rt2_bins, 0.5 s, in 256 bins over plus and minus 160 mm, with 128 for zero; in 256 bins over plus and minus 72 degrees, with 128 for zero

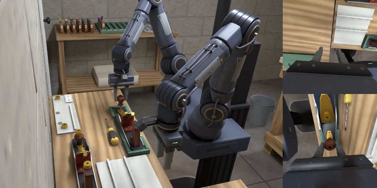R 352 -130 955, 0 0 -100, 100 0 0, 38. L 351 404 1030, 0 0 -100, 0 -100 0, 47. Base. Camera 651 1018 1612, -29 -83 -47, -95 30 6

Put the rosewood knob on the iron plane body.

0 127 129 102 128 128 128 195 128 128 128 128 128 128 146 128 128 128
